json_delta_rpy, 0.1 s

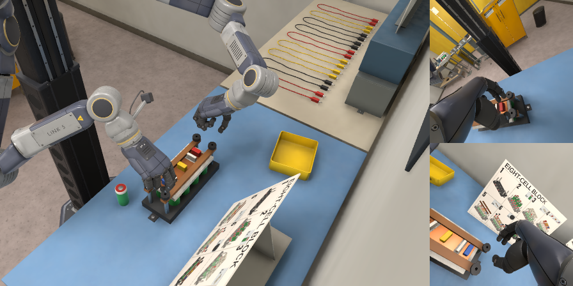R 450 -135 174, 0 0 -100, 100 2 0, 31, tips 15 24 124, 24 69 125, 6 69 125, -10 40 66, -21 39 59. L 454 107 175, 0 0 -100, 97 25 0, 30, tips 15 -24 124, 24 -69 125, 6 -69 125, -10 -40 66, -21 -39 59. Base. Camera 829 -519 889, -34 59 -73, 83 55 5

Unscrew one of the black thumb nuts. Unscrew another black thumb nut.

{"right": {"position": {"x": 0.9, "y": 1.3, "z": -1.8}, "rotation": {"roll": 0.2, "pitch": 0.1, "yaw": -6.0}, "grip": 0.23, "thumb": {"thumb_x": 0.0, "thumb_y": -0.9, "thumb_z": 0.9}, "index": {"index_x": 0.0, "index_y": 1.4, "index_z": 0.4}, "middle": {"middle_x": 0.0, "middle_y": 1.0, "middle_z": 0.4}}, "left": {"position": {"x": 0.7, "y": -1.1, "z": -1.6}, "rotation": {"roll": 0.2, "pitch": -0.1, "yaw": -4.8}, "grip": 0.23, "index": {"index_x": 0.0, "index_y": -1.4, "index_z": 0.4}, "middle": {"middle_x": 0.0, "middle_y": -1.0, "middle_z": 0.4}}}
